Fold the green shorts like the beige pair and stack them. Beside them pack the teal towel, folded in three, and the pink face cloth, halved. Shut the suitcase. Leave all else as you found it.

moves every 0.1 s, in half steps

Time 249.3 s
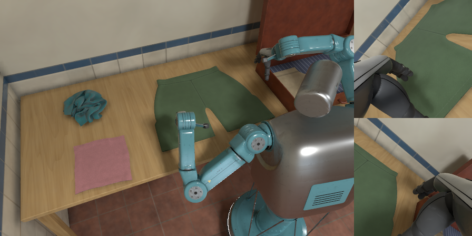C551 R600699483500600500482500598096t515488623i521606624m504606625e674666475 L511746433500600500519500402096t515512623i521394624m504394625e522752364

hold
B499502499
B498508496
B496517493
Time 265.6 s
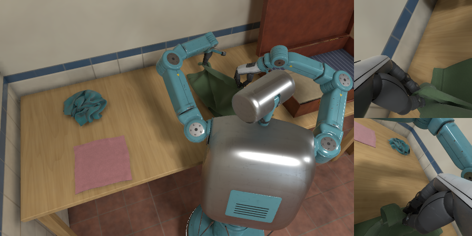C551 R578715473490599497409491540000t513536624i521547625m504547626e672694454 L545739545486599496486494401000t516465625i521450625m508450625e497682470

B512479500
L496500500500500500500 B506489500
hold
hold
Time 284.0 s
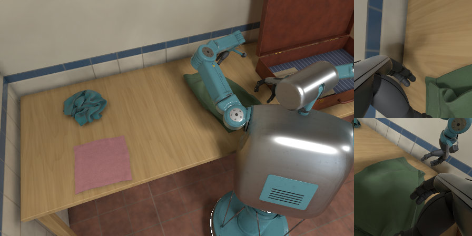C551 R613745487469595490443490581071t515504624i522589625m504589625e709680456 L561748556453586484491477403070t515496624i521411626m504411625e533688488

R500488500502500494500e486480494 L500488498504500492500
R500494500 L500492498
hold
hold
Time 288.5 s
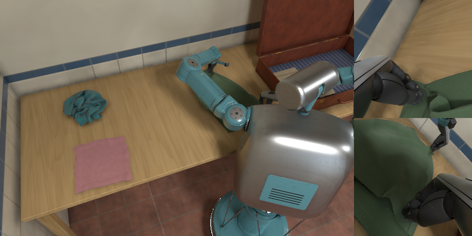C551 R620771488494600499440497580000t514546623i522548625m505545625e701688462 L555771562490600498486497401000t514455625i522452625m504455625e517700481

R512502488e518510498 L500502508
R512502490e524514498 L498502508
R512502490e520516498 L498502510
R510500488e516510498 L498502510
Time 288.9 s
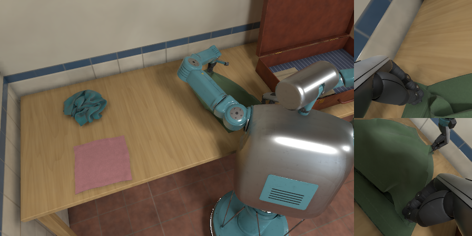C551 R622771486494600499440497580000t514546623i522548625m505545625e705691462 L555771564490600498486497401000t514455625i522452625m504455625e518700482

R510500488 L500502508
R512500490 L498502510
R512500488 L498500508
R510502488 L500500506e510492506
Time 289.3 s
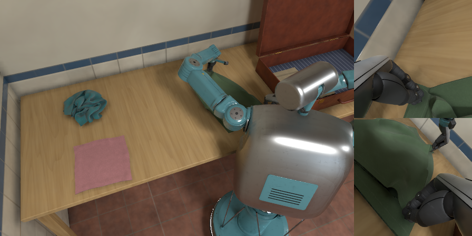C551 R624771483494600499440497580000t514546623i522548625m505545625e708691461 L554771566490600498486497401000t514455625i522452625m504455625e519701483

R508502492 L500500506e508488502
R506500494 L500500506e508492504
R504500496 Le506492502
hold
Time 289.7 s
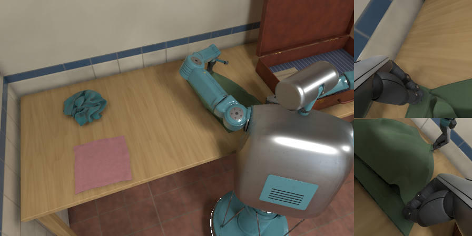C551 R626771481494600499440497580000t514546623i522548625m505545625e710691460 L554771567490600498486497401000t514455625i522452625m504455625e520699484

hold
L500502502
hold
hold
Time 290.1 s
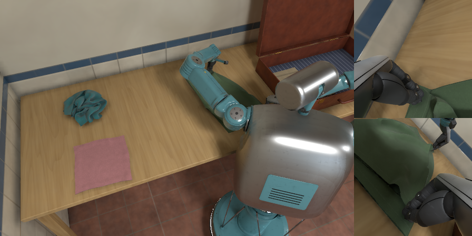C551 R626771481494600499440497580000t514546623i522548625m505545625e710691460 L554771567490600498486497401000t514455625i522452625m504455625e521698484

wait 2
R500494500
R500488500
R500482502
R498478502
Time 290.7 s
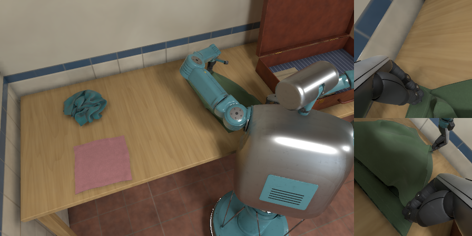C551 R626769481494600499440497580000t514546623i522548625m505545625e710689460 L554771567490600498486497401000t514455625i522452625m504455625e521698484

R494480506
R492486508t501497501i500503501m498505501
R486494514t500496501i500504501m498506501
R482496520t500496500
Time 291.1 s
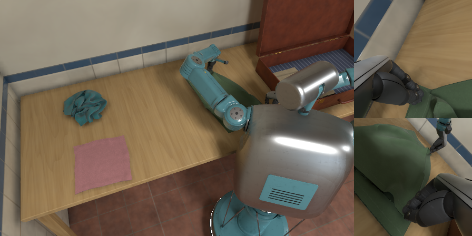C551 R624766483494600499440497580000t514545624i522552626m504548625e708686459 L554771567490600498486497401000t514455625i522452625m504455625e521698484

R478498524t500499499i500498499
R476498526t500501499m500501500
R478500524t500503499i500498499
R480502522
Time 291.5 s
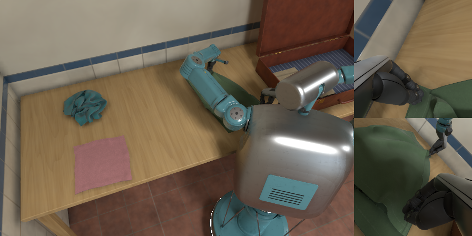C551 R620765488494600499440497580000t513543623i523551625m503551626e703686461 L554771567490600498486497401000t514455625i522452625m504455625e521698484

R484512518m500499500 L500502500
R488522514
R492526510 L500504500
R496522504
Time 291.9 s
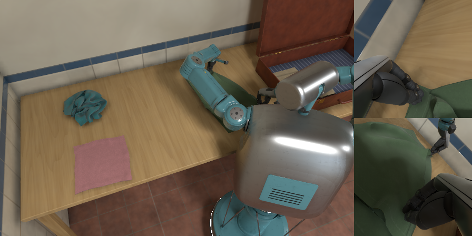C551 R617768491494600499440497580000t513544623i523551625m503551626e700690464 L554771567490600498486497401000t514455625i522452625m504455625e521698484

R498516500t502513495i498487495m501491497 L498504500
R500512502t504525488i497479490m502487494 L500506500
Rt505530484i495477488m502486493
hold
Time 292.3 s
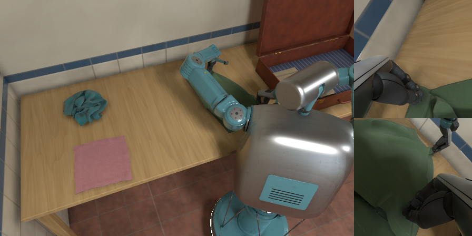C551 R616771492494600499440497580000t512547622i521546624m502548625e700692464 L554771567491600498486497401000t514455625i522452625m504455625e521698484

Rt507528485i497480489
Rm502487493
Lt506465482
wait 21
R502504498
R502504496
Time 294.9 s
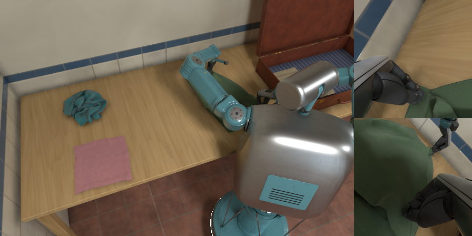C551 R617771492494600500440497580000t513547622i521545624m504548626e700692464 L554771567490600498486497401000t514455625i522452625m504455625e521698484

R504504494
R506504492
R510504490
R510504488
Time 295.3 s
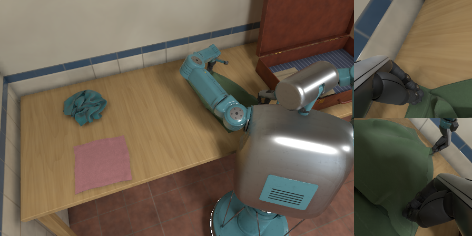C551 R618771490494600500440497580000t513547622i521545624m504549626e701692464 L554771567491600498486497401000t514455625i522452625m504455625e521698484

R510504486
R512504486
R512504488
R512504488
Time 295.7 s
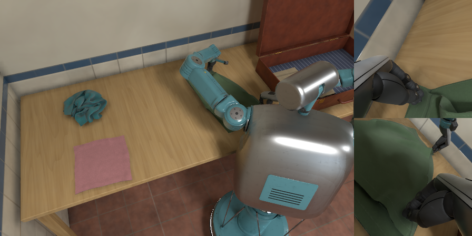C551 R620771488494600500440497580000t513548622i521545624m504549626e704692463 L554771567491600498486497401000t514455625i522452625m504455625e521698484

R510504486
R510504488
R512504488e506494496
R512504488
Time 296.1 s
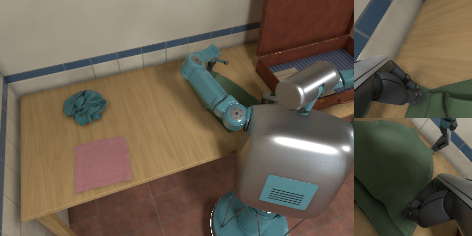C551 R622771485494600500440496580000t513548622i521545624m504549626e705692462 L554771567491600498486497401000t514455625i522452625m504455625e521699484

R510504488
R510504490
R508504492
R506504494
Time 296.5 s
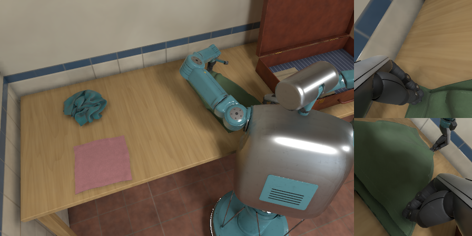C551 R623771484494600500440497580000t513548622i521545624m504549626e707691462 L554771567491600498486497401000t514455625i522452625m504455625e520699484

hold
hold
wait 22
R504504496
R506504492
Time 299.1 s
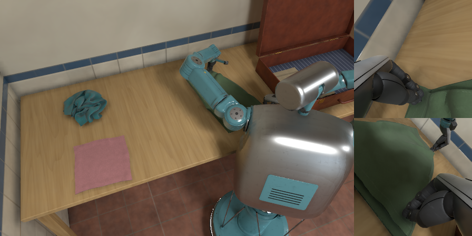C551 R624771483494600500440497580000t513548622i521545624m504549626e707691462 L554771567491600498486497401000t514455625i522452625m504455625e520699484

R506504490
R506504490
R506504490
R506504490
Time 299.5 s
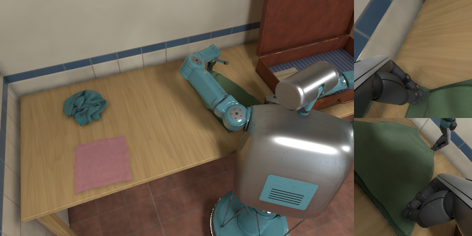C551 R625771481494600500440497580000t513548622i521545624m504549626e708691461 L554771567491600498486497401000t514455625i522452625m504455625e520699484

hold
hold
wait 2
R502494498t506526486i497482490m501488493 L498494500t505467483i496521489m501508494
R500482498t504508496i499499499m500504499 L498484498t503487495i499503499m500492501
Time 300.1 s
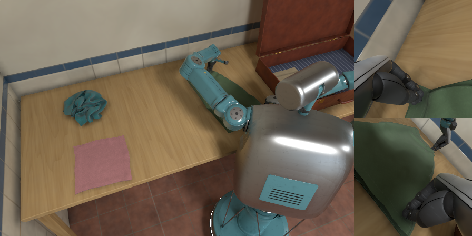C551 R625771481494600499440497580000t513548622i521545624m504549626e709691461 L554771567490600498486497401000t514455625i522452625m504455625e520698484

R500468500t502473504i501528505m499530502 L500470496t501524503i501475504m499466504
R498460502t501453503i501548502m500548501 L500460492t501545501i501453501m499452501
R498454506500506498500i502543501m500537499 L498454488500502498500t501541501i500458499m500465500
R500452512500512498500t501471498i499524497m501518497 L496450482500502496500t501529497i498474497m501484498
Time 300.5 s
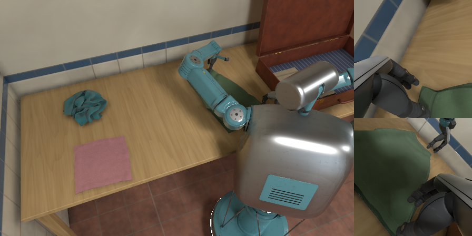C551 R625763481495600499441497581064t514510626i523587628m503591628e709684458 L554763565491600498485497401062t514489627i523414629m503412627e518695481

R500452518500514498500i499510498m501506498 L494450476502502494500i498489496m501492498
R502454524500516498500 L490450470502502494500i499496498
R504458530500516496500e486464486 L488454462500502494500i500498499
R506460538502516496500e486470488 L488456456500504496500
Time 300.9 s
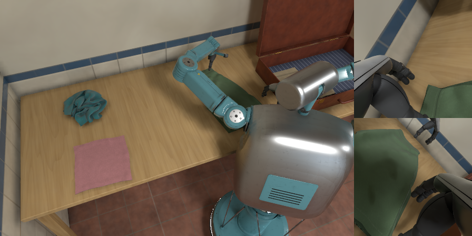C551 R625753486496600500450498587083t515498624i522596626m504596626e707677455 L552752559495600500484499401083t515502624i521404625m504404625e511693474

R508464546502516496500e492476490 L486460450502504496500
R510468550500516498500 L484464446500502494500
R510474548500514498500 L484470448500502494500
R510480544502512498500 L486476452
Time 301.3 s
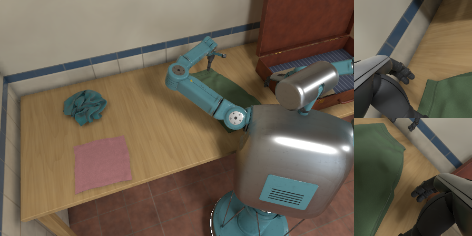C551 R627746496498600500461499592084t515498624i522597626m504596626e705673454 L549744548499600501481501402083t515502624i521404625m504404625e502696464

R508486536502510498500 L490484462500502498500
R506492526 L492490472
R504496514500504500500 L496494484
R502500504500502500500
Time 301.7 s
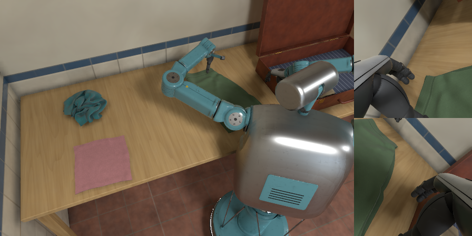C551 R629744502499600501465499594084t515498624i522597626m504596626e704674454 L548742541500600502480502402083t515502624i521404625m504404625e498699459

L500500500
hold
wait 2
B499499503
B498498512
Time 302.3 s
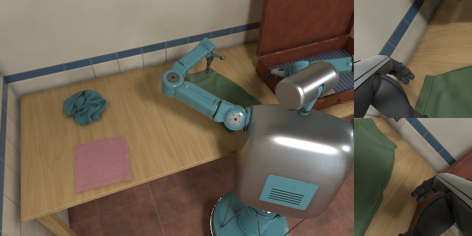C551 R629744502499600501465499594084t515498624i522597626m504596626e704674455 L548742541500600501480501402083t515502624i521404625m504404625e498699458

B495495524
B493492536
B490489548
B489487557
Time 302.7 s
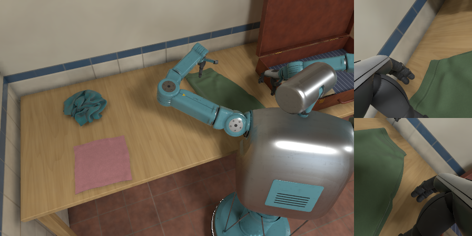C551 R620744500499600501458499591084t515498624i522597626m504596626e698674460 L536742532500600501489501401083t515502624i521404625m504404625e493699442

B487486564
B487485570
L500500500 B486484574
B486483575
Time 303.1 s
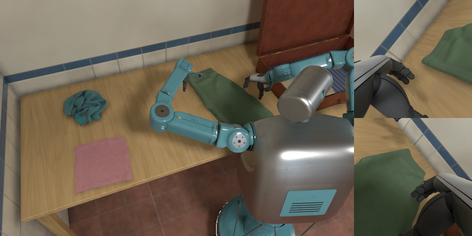C551 R598744490499600501438499578084t515498624i522597626m504596626e684674468 L509742502500600501512501401083t515502624i521404625m504404625e488699408

R500500500 B486483573
B486484570
B487486565
B489488557
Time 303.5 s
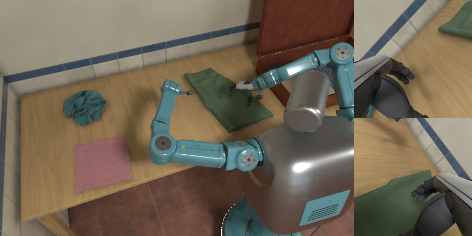C551 R583744478499600501424499565084t515498624i522597626m504596626e669674474 L492742472499600501531501405083t515502624i521404625m504404625e491699372

B491490548
B493492537
B495494525
B498497513
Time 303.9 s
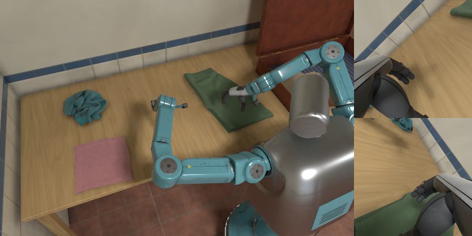C551 R573744468499600501416499554084t515498624i522597626m504596626e661674476 L484742450499600501544502410083t515502624i521404625m504404625e495699353

hold
hold
hold
hold
